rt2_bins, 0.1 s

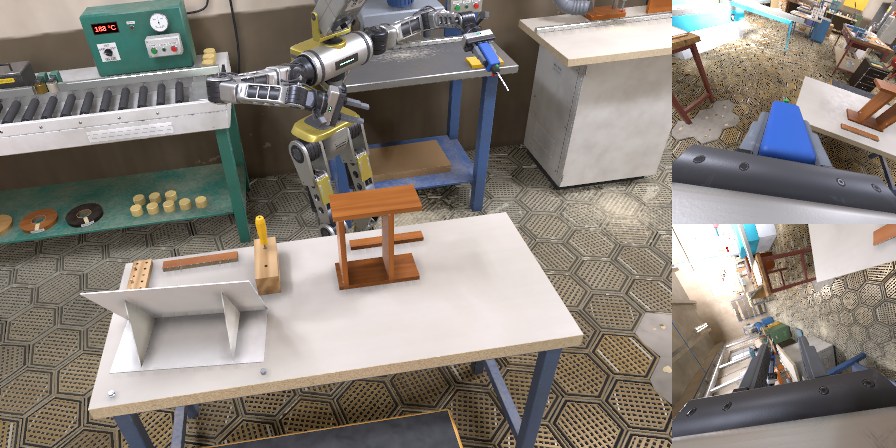R 451 -268 414, 58 73 -36, -25 -27 -93, 40. L 501 338 406, 83 -39 -41, -43 -90 0, 42. Base. Camera 1544 -1356 1194, -60 51 -62, 69 72 -7

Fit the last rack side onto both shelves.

0 128 128 128 128 128 128 163 128 128 128 128 128 128 181 128 128 127
